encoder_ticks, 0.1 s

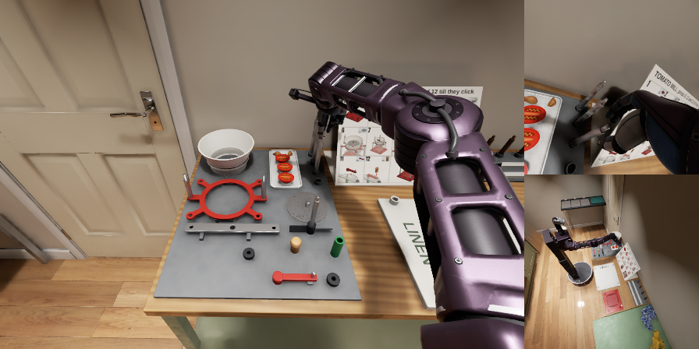R joints 103 32 -116 47 78 -66 66, 679 -344 169, 0 0 -100, 70 -71 0, 28, tips 13 19 104, 20 60 105, 5 60 105, -8 34 55, -18 33 50. Torso joints 662. Base. Head -14 41. Camera 133 -23 531, 73 -18 -66, -24 -97 0
3224,2416,726,2585,2932,1298,2795,28,13,19,104,20,60,105,5,60,105,-8,34,55,-18,33,50,662,0,0,2048,1889,2514

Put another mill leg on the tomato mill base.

3186,2419,728,2592,2910,1328,2824,28,13,19,104,20,60,105,5,60,105,-9,34,54,-18,33,49,662,0,0,2048,1889,2514
